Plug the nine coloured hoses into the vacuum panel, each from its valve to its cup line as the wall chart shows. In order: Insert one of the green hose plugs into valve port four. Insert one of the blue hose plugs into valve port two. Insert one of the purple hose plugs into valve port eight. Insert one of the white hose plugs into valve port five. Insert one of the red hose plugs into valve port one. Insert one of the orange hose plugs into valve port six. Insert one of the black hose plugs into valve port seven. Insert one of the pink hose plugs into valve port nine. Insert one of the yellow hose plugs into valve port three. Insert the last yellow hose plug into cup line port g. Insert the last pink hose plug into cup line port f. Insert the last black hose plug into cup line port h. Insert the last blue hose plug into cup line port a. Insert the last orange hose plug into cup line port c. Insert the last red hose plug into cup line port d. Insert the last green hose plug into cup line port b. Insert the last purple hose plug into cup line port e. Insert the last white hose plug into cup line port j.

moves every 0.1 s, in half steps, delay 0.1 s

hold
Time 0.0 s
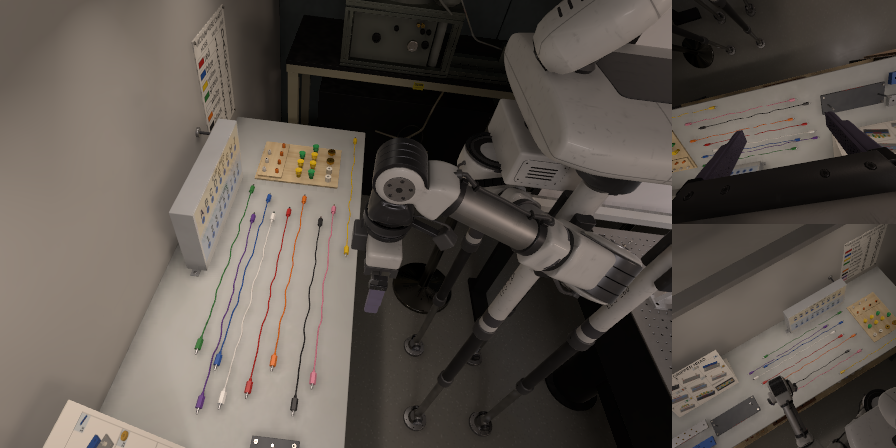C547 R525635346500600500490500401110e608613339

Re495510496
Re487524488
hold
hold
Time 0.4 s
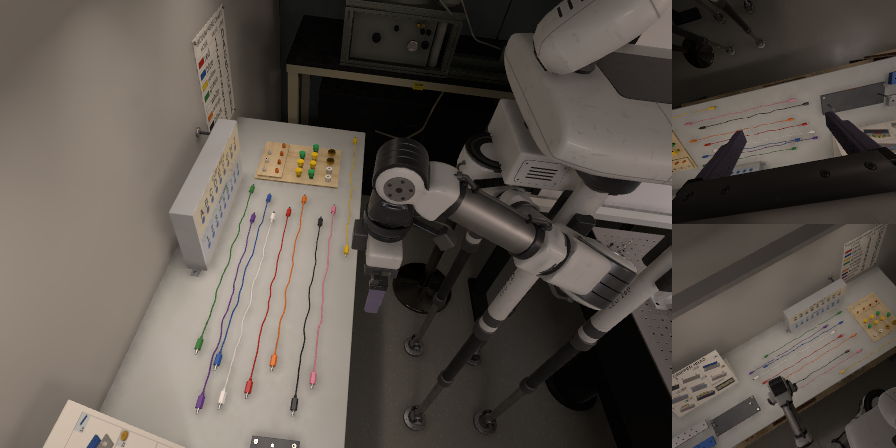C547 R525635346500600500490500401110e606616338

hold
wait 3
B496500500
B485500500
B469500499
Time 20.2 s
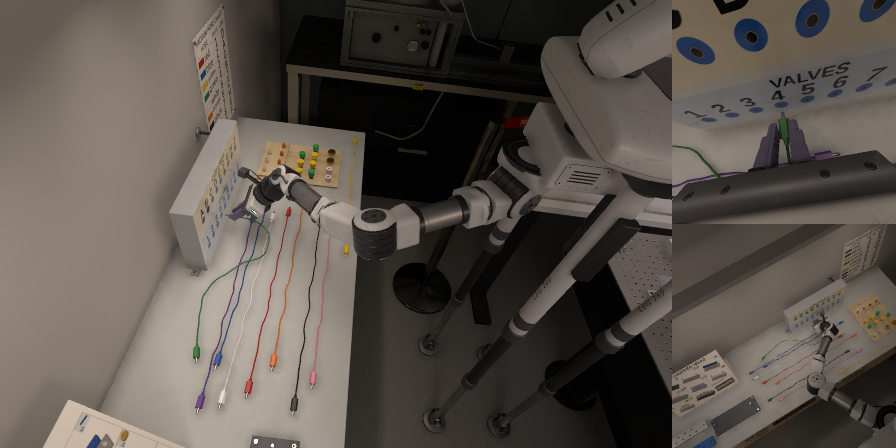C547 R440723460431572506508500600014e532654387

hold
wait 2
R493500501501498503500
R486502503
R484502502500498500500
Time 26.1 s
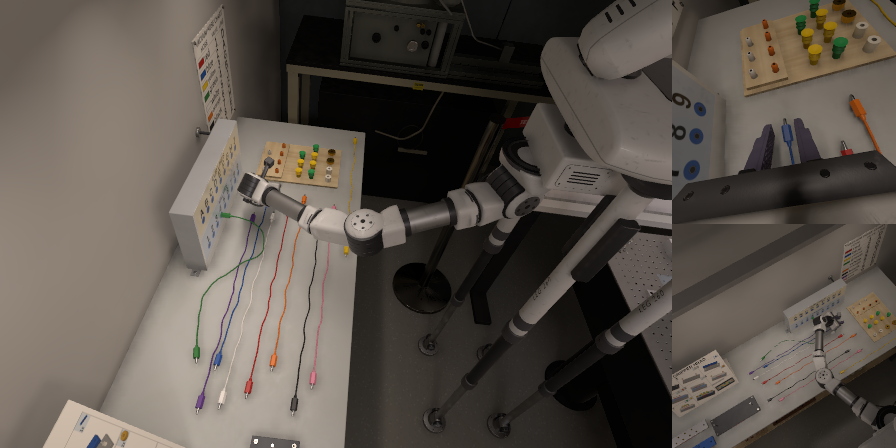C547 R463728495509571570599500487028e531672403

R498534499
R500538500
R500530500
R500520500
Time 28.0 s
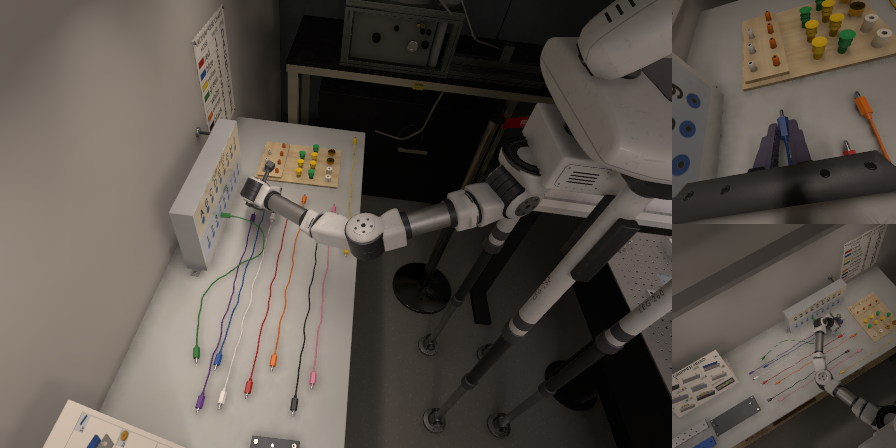C547 R463730494505571571600500493014e532673401

R555420466500466500500
R569434459500464500500
R576444458503462499500
R575448459503460499500
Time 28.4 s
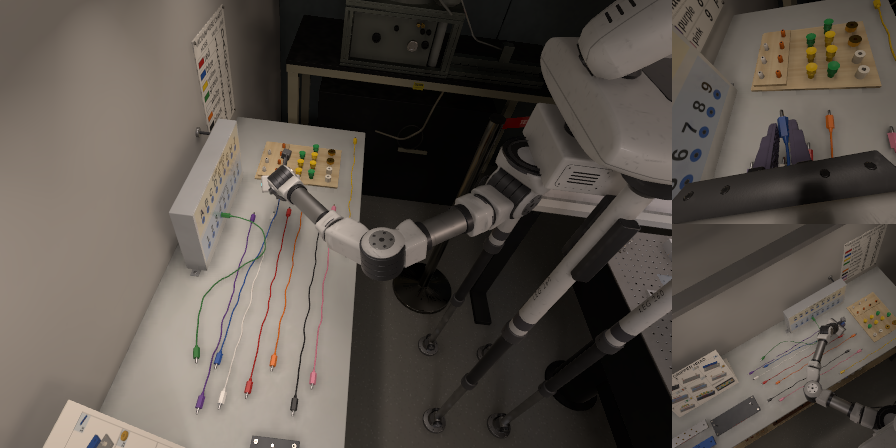C547 R475714487486571569598501518014e537660379

R571452460501460498500
R570456462501462498500
R568460461501462498500e543418459
R564464459501460498500
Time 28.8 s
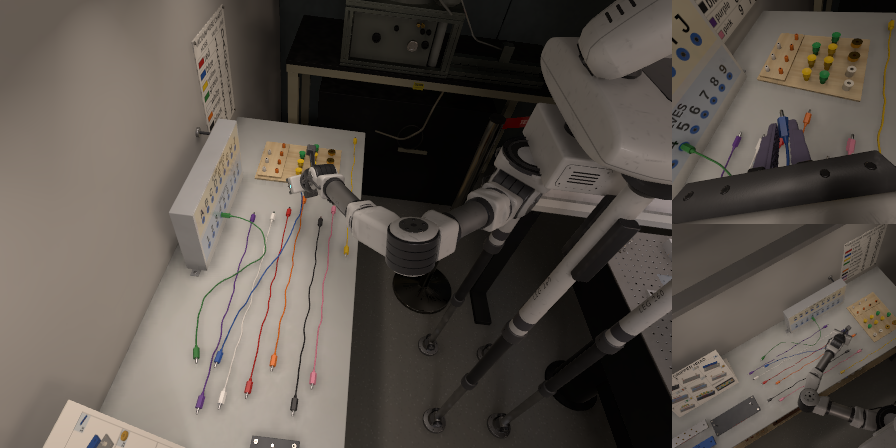C547 R490704479468570563589501545014e545637365

R543468459501460498500
R520468463500460500500
R488464465500460500500
R466462467500458500500
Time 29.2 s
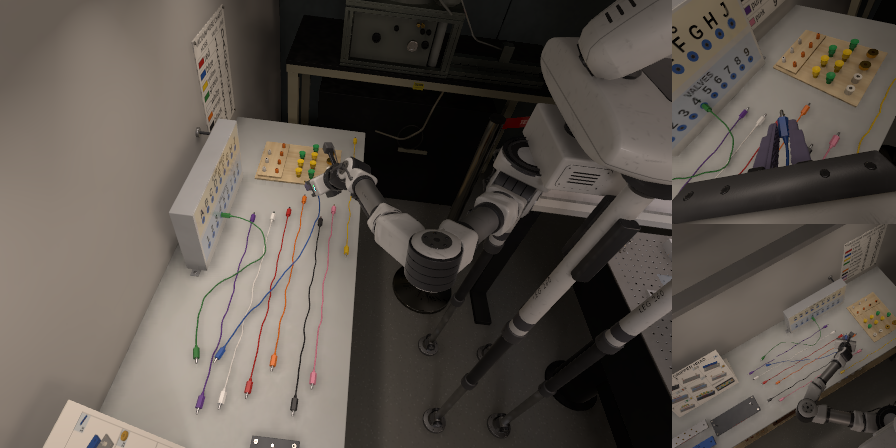C547 R497697470452570552573500568014e553635356

R444482462500458500500e491504505
R433506457500460500500e487514510
R427524453500460500500e485526511
R425530452499460502500e481534514
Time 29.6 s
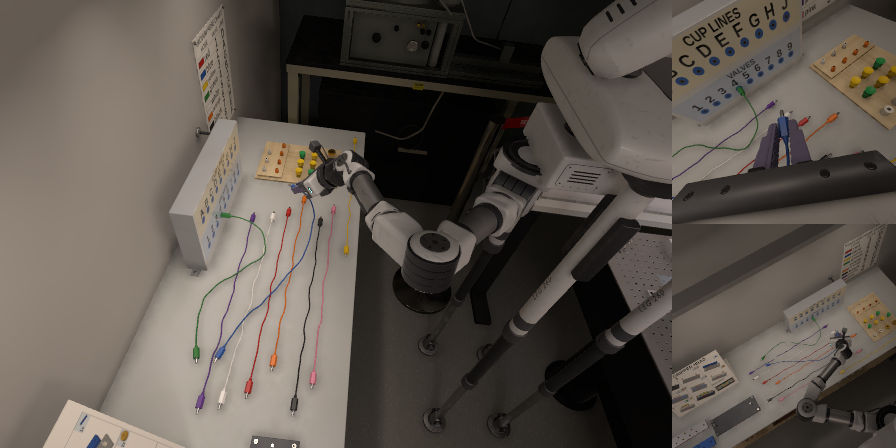C547 R486695462439571536551500586014e552637357

R423534451499460502500e479534519
R419538449500460500500
R414542445500462500500
R411544444499466502500
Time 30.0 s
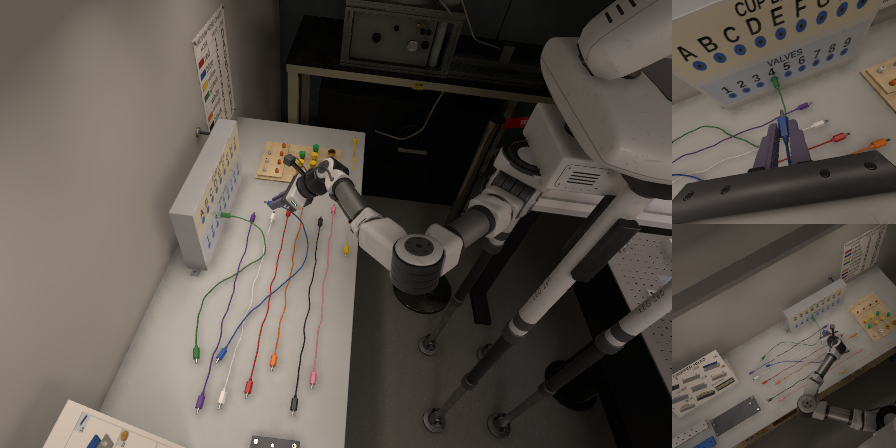C547 R469703452431571518524499597014e548644360

R411548444499476502500
R413554449500488500500e485528520
R420564463500496500500
R430568482
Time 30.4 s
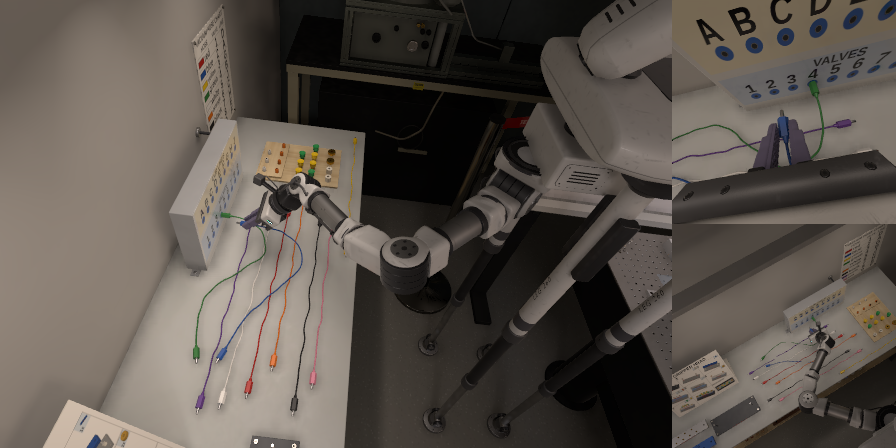C547 R450713441429570507509499600014e545651365

R444560494
R458538502
R475518503
R488506502
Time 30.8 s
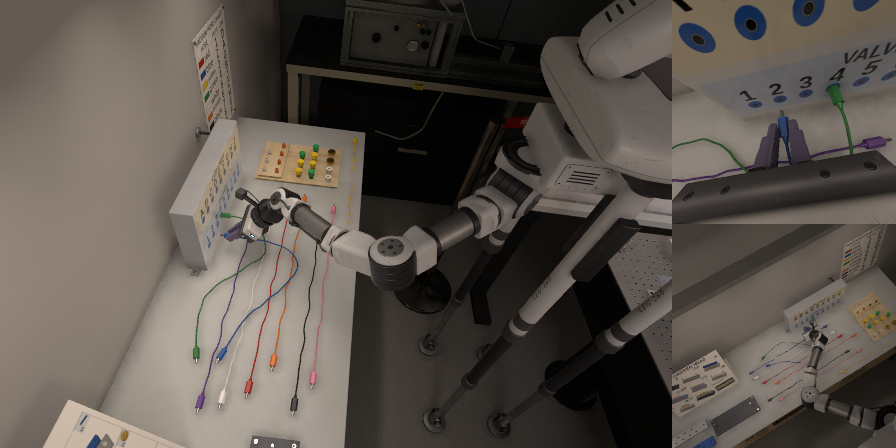C547 R439724440429570507509499600014e541659372

hold
hold
R499500502
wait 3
R491498501500498500500
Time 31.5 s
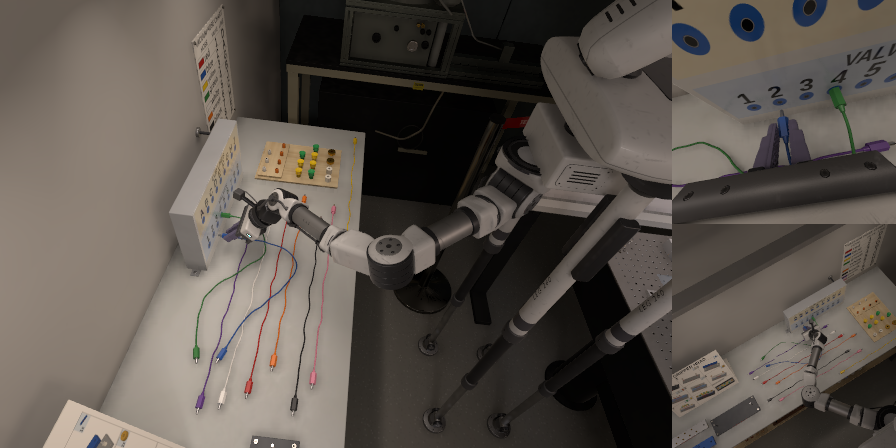C547 R439724440429570507509499600014e540659372

R482498501
R480498502
R482500501499500502500
R481500503
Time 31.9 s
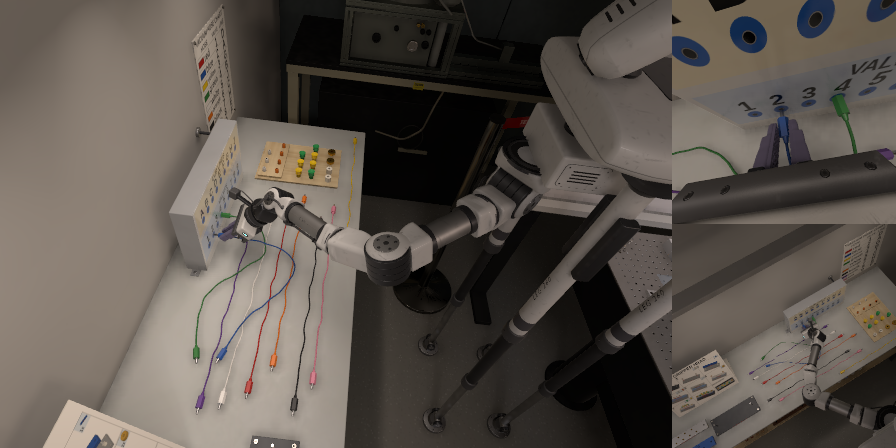C547 R435724440429570506508500600014e539659375

R480500502
R475500503
R475500503e488494519
R476500501
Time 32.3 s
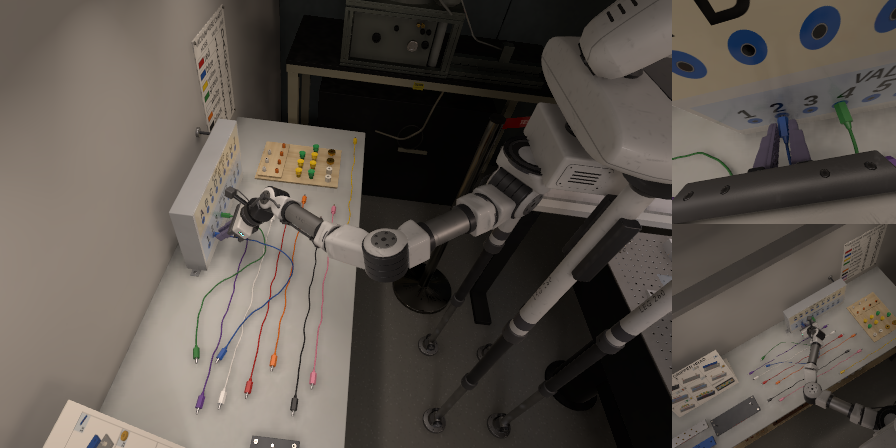C547 R433724441429571506508500600014e538659377

R482500501
hold
R485500500
R493500501
R500500500
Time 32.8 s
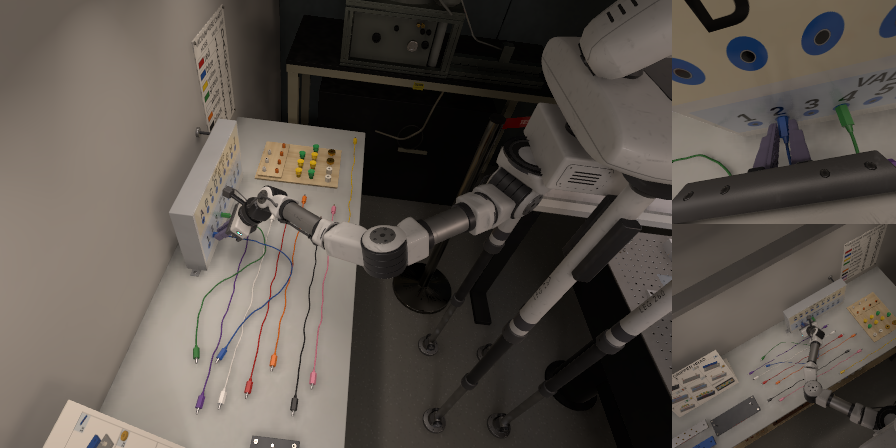C547 R432724441430571506508500600014e537658378

R502500501
hold
hold
hold
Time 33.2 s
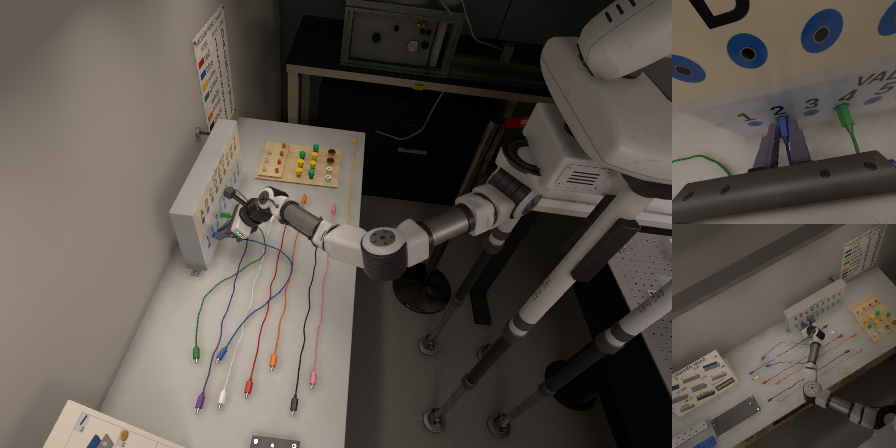C547 R432724441429570506508500600014e537658377

hold
R502498501
hold
hold
R504498502500500500510
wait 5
R505492498500502500500
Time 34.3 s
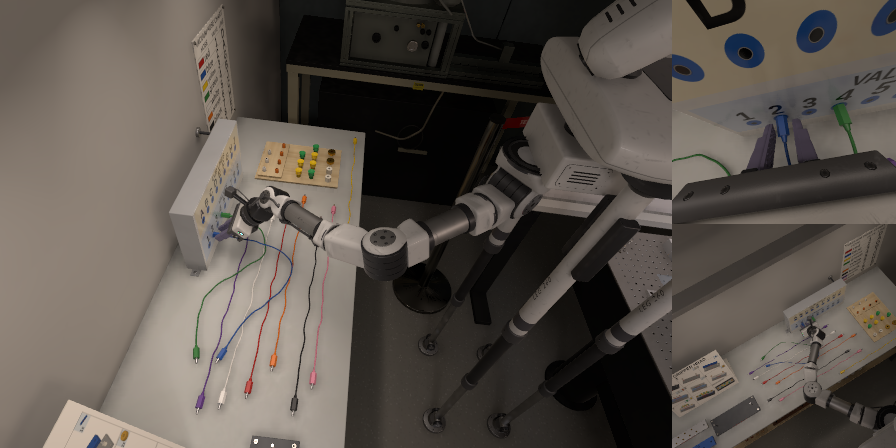C547 R433724441429570506508500600024e537658377

R515478500500508500500
R522468505500516500500
R526468511500526500500
R525474517500534500500
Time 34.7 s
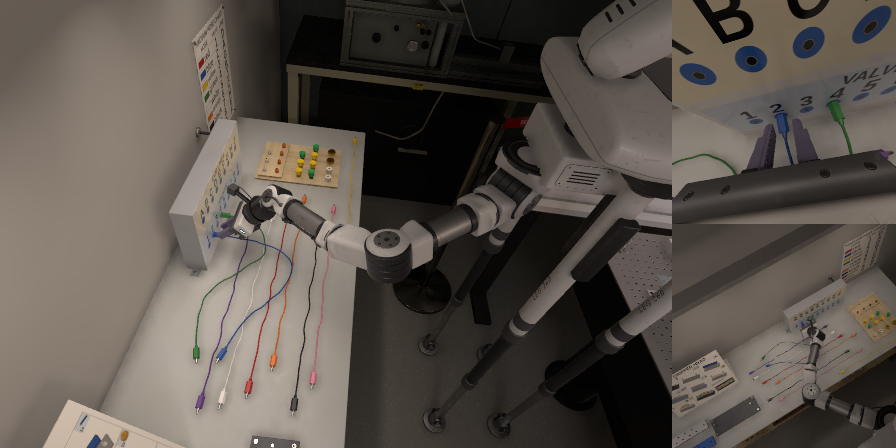C547 R435720441429570510514500599024e539656373

R524482521501538498500
R521486524499538497504
R518492525501538498500
R517494527500538500500e501470498
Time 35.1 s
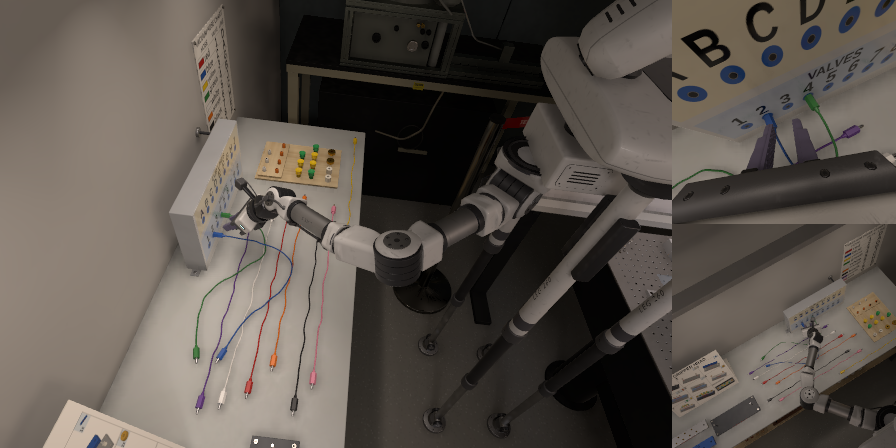C547 R440715445434570527539500592024e542650369

R515498526500538500500e500476500
R513496527500538500500
R513500527501538498500
R512500529501538498500
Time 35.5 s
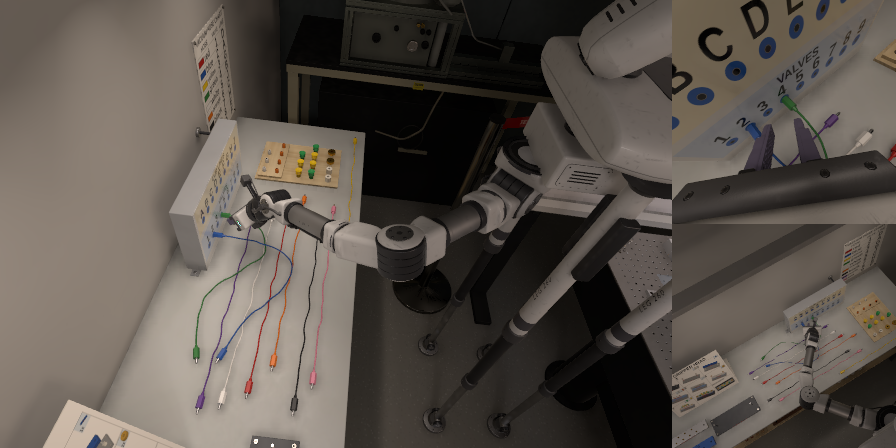C547 R444715451444570544562500579028e542646368

R512502529500538500500
R512504529500540500500
R513504527500540500500
R512504529500538500500
